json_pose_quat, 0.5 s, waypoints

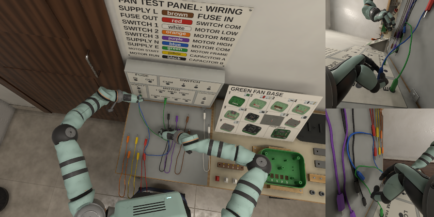R 517 12 61, 63 13 -76, -20 98 0, 10, tips 15 24 91, 15 56 92, 5 36 63. L 659 178 93, 46 -36 -81, 12 93 -34, 0, tips 20 -32 89, 15 -49 92, 5 -38 52. Base. Camera 223 -11 1146, 35 5 -93, 14 -99 0
{"right": {"position": [0.517, 0.012, 0.061], "rotation": [0.342, -0.097, 0.934, 0.034], "gripper": 0.010, "thumb": [0.015, 0.024, 0.091], "index": [0.015, 0.056, 0.092], "middle": [0.005, 0.036, 0.063]}, "left": {"position": [0.659, 0.178, 0.093], "rotation": [0.244, 0.017, 0.952, -0.182], "gripper": 0.000, "thumb": [0.020, -0.032, 0.089], "index": [0.015, -0.049, 0.092], "middle": [0.005, -0.038, 0.052]}, "base": [0.000, 0.000, 0.000]}

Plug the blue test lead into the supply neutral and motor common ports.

{"right": {"thumb": [0.016, 0.024, 0.091], "index": [0.014, 0.056, 0.092]}, "left": {"position": [0.665, 0.178, 0.094], "thumb": [0.019, -0.040, 0.085], "index": [0.017, -0.040, 0.087]}}
